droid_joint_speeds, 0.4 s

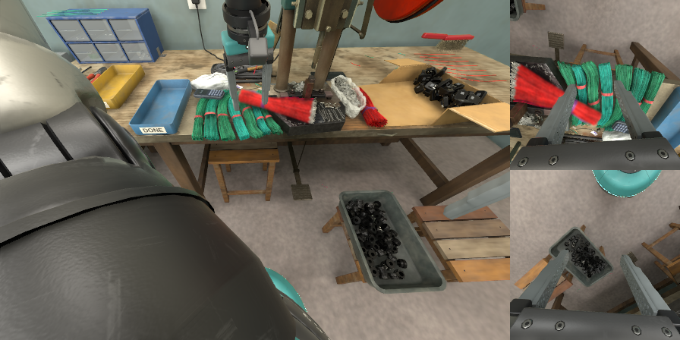R joints 104 48 -81 122 -72 101 -104, 317 -129 131, 0 0 -100, 0 100 0, 80. L joints -8 123 13 125 109 -73 100, 328 307 125, 15 12 -98, -86 51 -7, 58. Torso joints 23. Camera 65 50 344, 44 41 -80, 68 -74 0

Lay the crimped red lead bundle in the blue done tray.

[0.00, 0.00, 0.00, 0.00, 0.00, 0.00, 0.00, 0.00, -0.44, 0.33, 0.15, -0.39, 0.05, 0.21, 0.58, 0.28, 0.000]
